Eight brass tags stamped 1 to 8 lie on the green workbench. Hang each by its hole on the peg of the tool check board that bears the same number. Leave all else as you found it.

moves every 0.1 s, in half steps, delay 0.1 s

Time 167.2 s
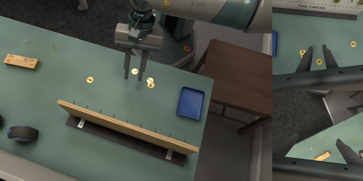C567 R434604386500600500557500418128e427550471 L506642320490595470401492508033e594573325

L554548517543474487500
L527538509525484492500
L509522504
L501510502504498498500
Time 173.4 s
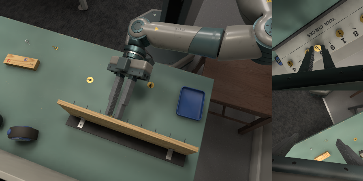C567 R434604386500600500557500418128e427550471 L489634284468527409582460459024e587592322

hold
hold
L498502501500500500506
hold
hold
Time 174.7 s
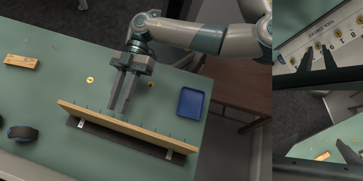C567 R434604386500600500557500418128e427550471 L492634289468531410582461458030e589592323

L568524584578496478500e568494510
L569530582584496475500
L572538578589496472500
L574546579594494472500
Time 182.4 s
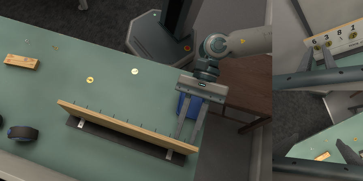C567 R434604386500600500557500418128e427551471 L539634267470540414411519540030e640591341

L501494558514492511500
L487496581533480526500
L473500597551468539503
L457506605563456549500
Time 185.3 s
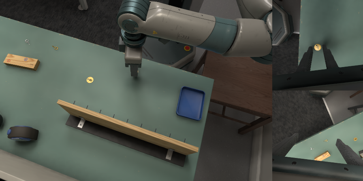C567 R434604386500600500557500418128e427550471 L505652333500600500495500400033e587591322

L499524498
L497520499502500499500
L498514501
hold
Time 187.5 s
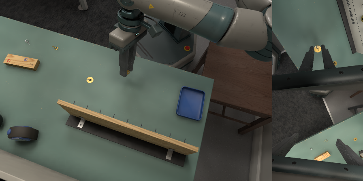C567 R434604386500600500557500418128e427550471 L497643325489594468440468427024e583587322

L449474454449566479500
L448478452447564476500
L448482452445560472500
L450482451444558470500
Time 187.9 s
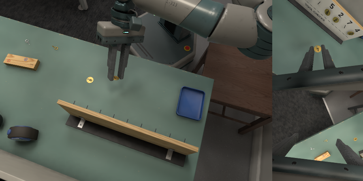C567 R434604386500600500557500418128e427550471 L488637316482582446413461471024e577585322

L451484449444554466500e485490501
L452486446442550462500
L454492445441546459500
L455494447441542456500
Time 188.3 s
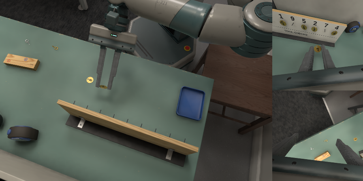C567 R434604386500600500557500418128e427551471 L480634307475564427403479515024e572583322

L461498450448534459500
L468500456457526468500
L479504468472516481500
L487504480486508489500
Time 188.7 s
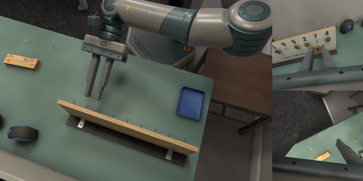C567 R434604386500600500557500418128e427551471 L473633297471544415408513538024e566583323

L493504490
L495502496
hold
hold
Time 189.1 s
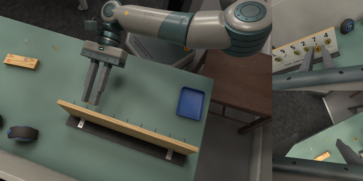C567 R434604386500600500557500418128e427551471 L471634294470540414411519540024e565584323

L496502497
L495504496
L494504492
L493504490
L492504488
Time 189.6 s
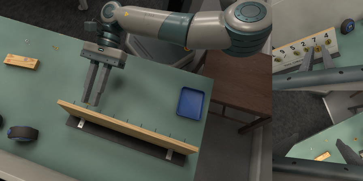C567 R434604386500600500557500418128e427551471 L471634293470540414410519540024e566584323

L494504488
L494504488
L495504489
hold
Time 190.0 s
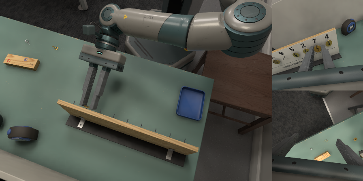C567 R434604386500600500557500418128e427551471 L470634291470540414410519540024e566584323

hold
hold
L496500502500500500506
hold
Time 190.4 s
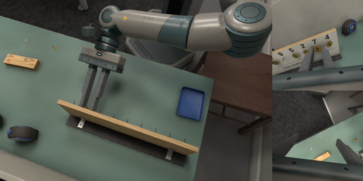C567 R434604386500600500557500418128e427551471 L470635290470540414410519540024e566584323

hold
L500500509
L504498516
L506498529506498504500
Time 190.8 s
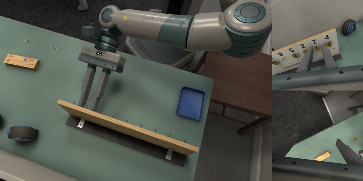C567 R434604386500600500557500418128e427551471 L470634291470540414410519540030e566584323

L506498538515494508500
L502504548533484517500e506490499
L498510557551474525503e500490500
L493516564566464531500e494496501
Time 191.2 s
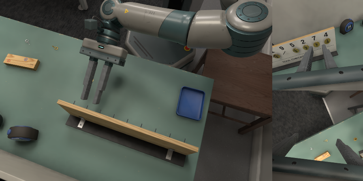C567 R434604386500600500557500418128e427551471 L471634297471547416408511538030e566584323

L488522565573456532500e494502501
L485526564574448530500e487504502
L484528560573444523500
L481532559570440518500
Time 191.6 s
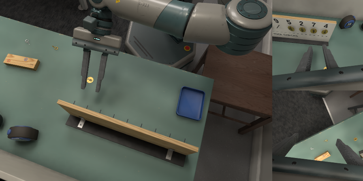C567 R434604386500600500557500418128e427551471 L470637308478574436403480510033e562583323

L479536556568436514500
L480544553564434507500
L479544547562432502500
L482546539557434498500
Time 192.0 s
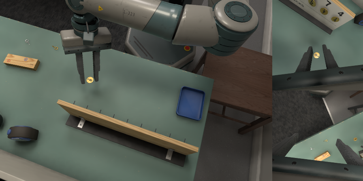C567 R434604386500600500557500418128e427551471 L467643318489594467411476461033e555586325

L485542528548442493500
L491534518535458493500
L496522509520476494500
L497512504508488498500
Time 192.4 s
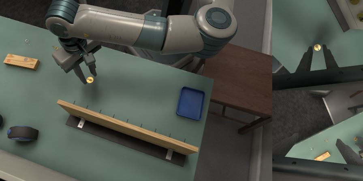C567 R434604386500600500557500418128e427551471 L464651324499600496432497427033e548591326

hold
L498502501500500500500
hold
hold
L497512499498502501500
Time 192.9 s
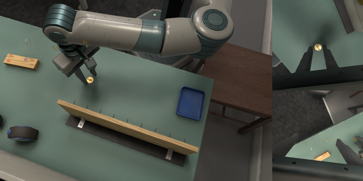C567 R434604386500600500557500418128e427551471 L464652325500600500435500424033e547592327

L497520499496502502500e512502496
L497524499
L497520499498502501500
L498514501
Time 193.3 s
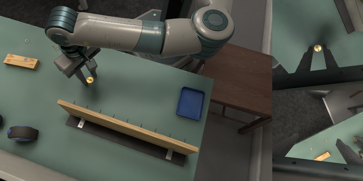C567 R434604386500600500557500418128e427550471 L464655324499600499435498424033e548592326

hold
L498510501500500500500
L498510501500500500489
hold
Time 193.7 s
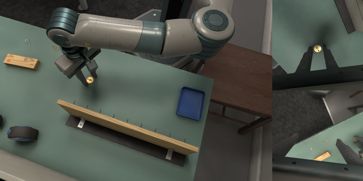C567 R434604387500600500557500418128e427550471 L464655324499600499434498425033e548593326

hold
hold
hold
hold
L498498496498496501500
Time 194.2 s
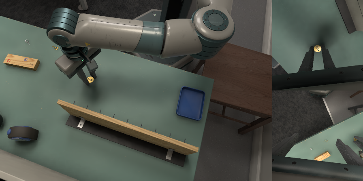C567 R434604387500600500557500418128e427550471 L464655325499600499434499425024e548593326

L504484494496490500500
L520462485487476505500
L536444479477460512500
L556442469469448518500
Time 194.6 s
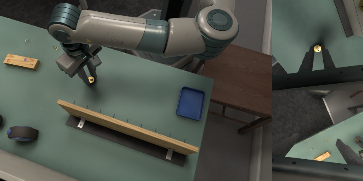C567 R434604386500600500557500418128e427550471 L466651323498600494442494419024e550591326

L568448463466442522500
L575458457466440526500
L576466454468440530500
L575470450471440535500
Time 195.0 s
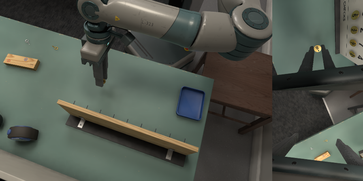C567 R434604386500600500557500418128e427550471 L479642316489595470477469408024e565588323

L577474449470442538500
L576478447472444541500
L576482447474448545500e615512509
L577484445475450549500e616510512
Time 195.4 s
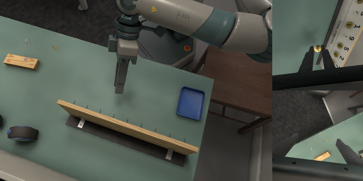C567 R434604386500600500557500418128e427550471 L494637306481583448521452415024e584589322

L576486443475452551500
L574488439476456553500
L572490438476458555500
L567492434478462558500
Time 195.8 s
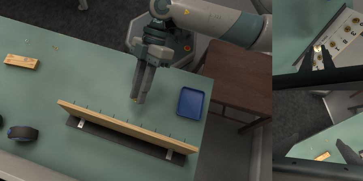C567 R434604386500600500557500418128e427551471 L508634295475566429560454435024e604592325

L561496430479466560500
L548500432481472555500
L533502438485480546500
L514504452490488530500
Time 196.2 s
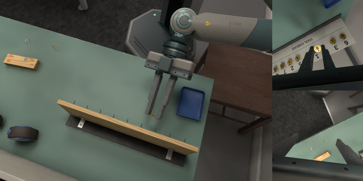C567 R434604386500600500557500418128e427551471 L519633283470546416585474455024e620594331

L503504467
L496502484498498505500
hold
hold
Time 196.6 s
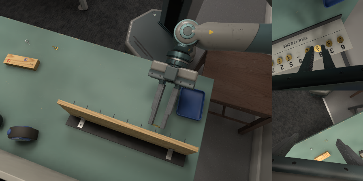C567 R434604386500600500557500418128e427551471 L521634277469540414589481459024e623595332

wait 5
L495500498
L495502496
L495502494
L494504492
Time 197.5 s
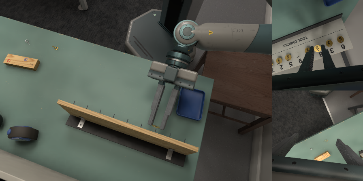C567 R434604386500600500557500418128e427551471 L520634276469540414589481459024e623595332

L492502488
L494504488
L494504488
L493504490
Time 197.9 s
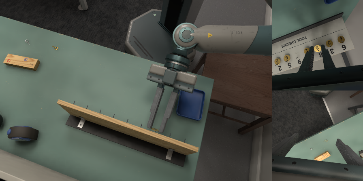C567 R434604386500600500557500418128e427551471 L520634274469540414589481459024e623595332

hold
hold
hold
L498500501500500500506
hold
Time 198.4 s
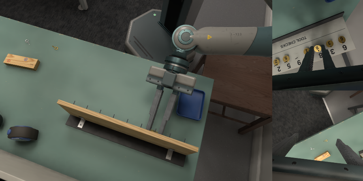C567 R434604386500600500557500418128e427551471 L519634273469540414589481459024e622595331

hold
hold
hold
L500500509
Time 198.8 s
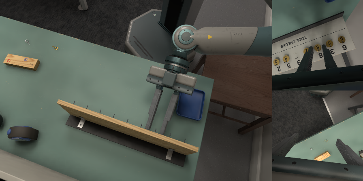C567 R434604386500600500557500418128e427551471 L519634273469540414589481459030e622595331

L503496519
L508490532
L512482545499500498510
L519466558
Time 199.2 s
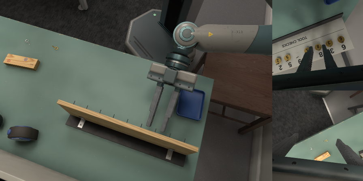C567 R434604386500600500557500418128e427551471 L520634276469540414589482459030e623595332

L521450568500500500510
L521430568
L518418561500498500505
L514410549
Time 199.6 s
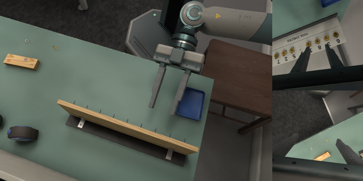C567 R434604386500600500557500418128e427551471 L524625287469540414589481459051e627593334

L508414538
L505428527
L502446517
L498470510
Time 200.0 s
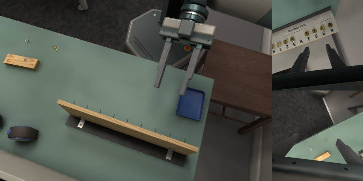C567 R434604386500600500557500418128e427551471 L527609295470540414590481460056e627590334

L497488504
hold
hold
hold
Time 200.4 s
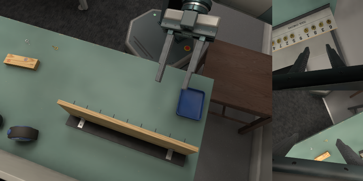C567 R434604386500600500557500418128e427551471 L527606296470540414590481460056e627590334

hold
hold
hold
hold
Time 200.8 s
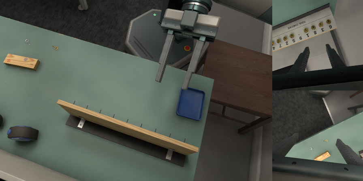C567 R434604386500600500557500418128e427551471 L527606296470540414590481460056e627590334

hold
hold
hold
hold
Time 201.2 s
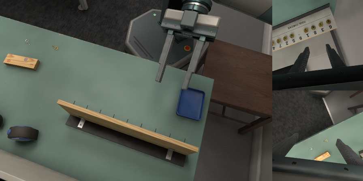C567 R434604386500600500557500418128e427551471 L527606296470540414590481460056e627590334

done
